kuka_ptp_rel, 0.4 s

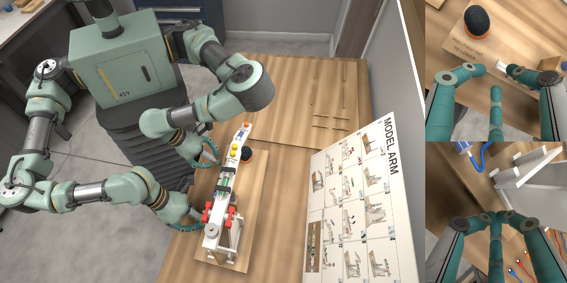R joints 81 19 -91 99 -132 69 -112, 538 68 65, 28 45 -85, 96 -11 26, 0, tips 0 -8 146, 6 4 147, -7 4 147. L joints 102 16 -113 133 -139 129 99, 367 171 94, 22 53 -82, 82 36 45, 34, tips 0 25 147, 21 -12 147, -21 -13 147. Torso joints 361. Base. Camera 806 132 799, -59 6 -81, 29 95 -13

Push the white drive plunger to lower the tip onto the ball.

R: PTP_REL {A1 -0.84, A2 -1.04, A3 -0.30, A4 -1.76, A5 -0.28, A6 -0.83, A7 -0.29}
L: PTP_REL {A1 -0.72, A2 0.66, A3 -1.19, A4 -0.16, A5 -1.22, A6 -0.75, A7 0.01}
